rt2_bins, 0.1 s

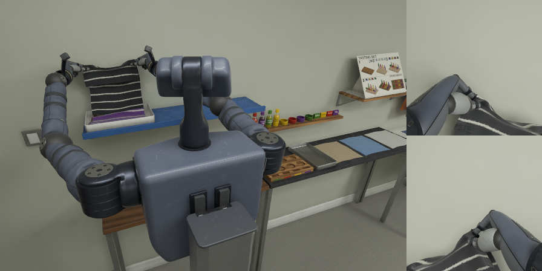R 834 36 1582, 62 75 -24, 77 -52 37, 0, tips 15 39 125, 16 52 126, 7 45 63, -10 43 56, -22 42 51. L 844 253 1574, 60 -77 -23, -78 -50 -37, 0, tips 15 -40 126, 17 -53 126, 7 -45 63, -10 -43 56, -22 -42 51. Base. Camera -455 174 1816, 83 -32 -45, -37 -93 -1

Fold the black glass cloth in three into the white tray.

0 124 128 126 127 129 128 255 128 128 128 128 128 128 128 128 128 128 128 128 128 128 128 124 128 126 129 129 128 255 128 128 128 128 128 128 128 128 128 128 128 128 128 128 128 128 128 128
